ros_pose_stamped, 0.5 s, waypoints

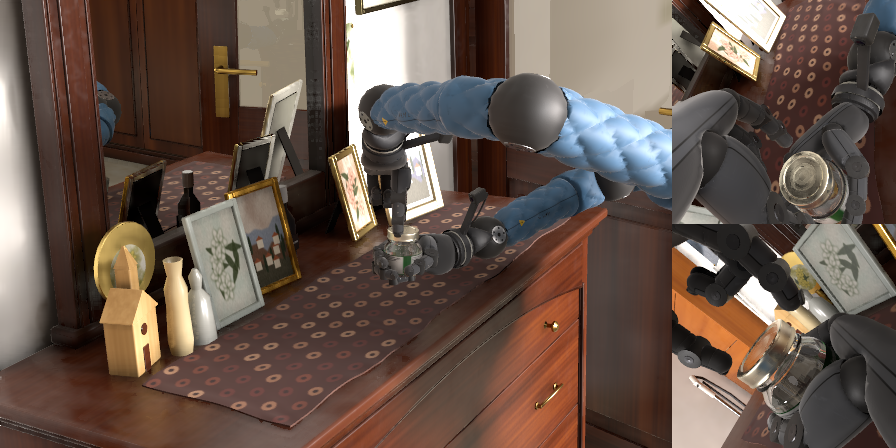R 517 314 106, -27 96 -3, 96 27 0, 16, tips 14 30 119, 26 69 123, 6 55 119, -14 43 56. L 534 283 171, -2 2 -100, -55 83 3, 41, tips 15 -8 122, 27 -87 125, 6 -44 74, -13 -40 66. Camera -296 1724 688, 52 -80 -30, -84 -53 -5
right_pose: {position: {x: 0.5169, y: 0.3137, z: 0.1057}, orientation: {x: -0.433, y: -0.574, z: -0.418, w: 0.555}}
right_gripper: {position: 0.0156}
right_thumb: {thumb_x: 0.0136, thumb_y: 0.0298, thumb_z: 0.1194}
right_index: {index_x: 0.0256, index_y: 0.0689, index_z: 0.1229}
right_middle: {middle_x: 0.0056, middle_y: 0.0549, middle_z: 0.1195}
right_ring: {ring_x: -0.0136, ring_y: 0.0429, ring_z: 0.0564}
left_pose: {position: {x: 0.5341, y: 0.2828, z: 0.1713}, orientation: {x: 0.288, y: -0.957, z: -0.013, w: 0.008}}
left_gripper: {position: 0.0407}
left_thumb: {thumb_x: 0.0153, thumb_y: -0.0083, thumb_z: 0.1224}
left_index: {index_x: 0.0272, index_y: -0.0869, index_z: 0.1253}
left_middle: {middle_x: 0.0056, middle_y: -0.0439, middle_z: 0.0737}
left_ring: {ring_x: -0.0131, ring_y: -0.0403, ring_z: 0.0664}

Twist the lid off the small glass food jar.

right_pose: {position: {x: 0.5164, y: 0.3136, z: 0.1062}, orientation: {x: -0.434, y: -0.571, z: -0.420, w: 0.556}}
right_gripper: {position: 0.0002}
right_thumb: {thumb_x: 0.0222, thumb_y: 0.0728, thumb_z: 0.0980}
right_index: {index_x: 0.0247, index_y: 0.0575, index_z: 0.1205}
right_middle: {middle_x: 0.0056, middle_y: 0.0385, middle_z: 0.1117}
right_ring: {ring_x: -0.0133, ring_y: 0.0419, ring_z: 0.0564}
left_pose: {position: {x: 0.5276, y: 0.2778, z: 0.1702}, orientation: {x: 0.055, y: -0.998, z: -0.012, w: -0.022}}
left_gripper: {position: 0.0379}
left_thumb: {thumb_x: 0.0169, thumb_y: -0.0096, thumb_z: 0.1238}
left_index: {index_x: 0.0271, index_y: -0.0836, index_z: 0.1251}
left_middle: {middle_x: 0.0056, middle_y: -0.0440, middle_z: 0.0741}
left_ring: {ring_x: -0.0131, ring_y: -0.0407, ring_z: 0.0672}
